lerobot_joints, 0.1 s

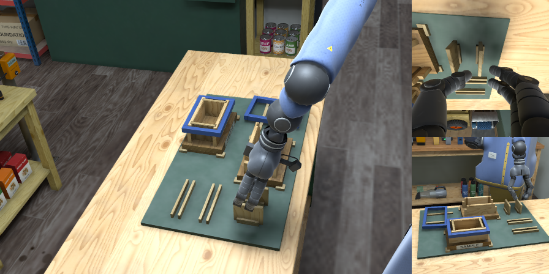R joints 131 0 -103 124 -53 8 93, 496 256 114, 23 22 -95, -59 81 5, 35, tips 0 -30 177, 15 28 178, -15 28 178. Torso joints 482. Base. Camera -163 812 993, 65 -44 -62, -60 -79 -7
{"j1.pos": 131.3, "j2.pos": -0.5, "j3.pos": -103.4, "j4.pos": 123.8, "j5.pos": -52.9, "j6.pos": 7.8, "j7.pos": 92.8, "grip.pos": 23, "thumb_x.pos": 0.0, "thumb_y.pos": -29.8, "thumb_z.pos": 176.7, "index_x.pos": 15.2, "index_y.pos": 27.5, "index_z.pos": 177.6, "middle_x.pos": -15.2, "middle_y.pos": 28.1, "middle_z.pos": 177.8, "t1.pos": 481.9, "forward.pos": 0.0, "left.pos": 0.0, "turn_left.pos": 0.0}

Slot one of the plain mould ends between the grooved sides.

{"j1.pos": 130.8, "j2.pos": -0.9, "j3.pos": -103.8, "j4.pos": 124.0, "j5.pos": -52.9, "j6.pos": 6.6, "j7.pos": 93.0, "grip.pos": 19, "thumb_x.pos": 0.0, "thumb_y.pos": -24.8, "thumb_z.pos": 176.7, "index_x.pos": 15.2, "index_y.pos": 23.5, "index_z.pos": 178.6, "middle_x.pos": -15.2, "middle_y.pos": 24.1, "middle_z.pos": 178.8, "t1.pos": 481.8, "forward.pos": 0.0, "left.pos": 0.0, "turn_left.pos": 0.0}
